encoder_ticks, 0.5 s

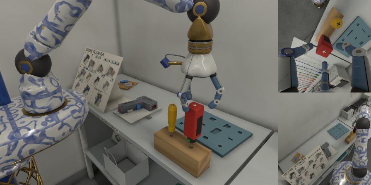R joints 42 40 -24 75 17 69 -68, 363 -456 1035, 1 1 -100, 100 1 1, 70, tips 0 -43 145, 37 22 146, -37 22 146. Torso joints 574. Base. Camera -73 -743 1303, 57 71 -42, 77 -64 -5
2527,2500,1774,2900,2241,2831,1276,70,0,-43,145,37,22,146,-37,22,146,574,0,0,2048

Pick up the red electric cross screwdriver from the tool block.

2527,2568,1780,2968,2283,2704,1247,70,0,-42,145,37,22,146,-37,22,146,573,0,0,2048
